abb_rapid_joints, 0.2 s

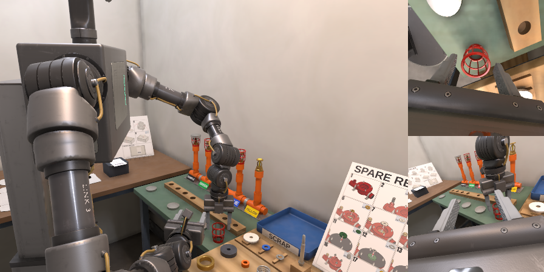R joints 9 36 -67 103 -2 18 -159, 333 -3 185, 31 95 0, 95 -31 0, 66. L joints 69 15 -117 85 -56 -18 -119, 446 138 53, 0 0 -100, 99 -16 0, 68. Torso joints 903. Base. Camera 268 -837 668, 12 96 -25, 99 -12 1
T_ROB_R: MoveAbsJ [9.2,35.6,-67.5,103.2,-1.6,18.0,-158.8], vmax, fine, tool0;
T_ROB_R: g_MoveTo 66.4;
T_ROB_L: MoveAbsJ [68.8,14.6,-117.2,85.4,-56.0,-18.2,-119.1], vmax, fine, tool0;
T_ROB_L: g_MoveTo 68.2;
Set_torso [902.9];
Set_base [0.0,0.0,0.0];

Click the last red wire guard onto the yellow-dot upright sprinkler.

T_ROB_L: MoveAbsJ [67.0,13.9,-117.9,82.2,-54.0,-18.2,-121.3], vmax, fine, tool0;
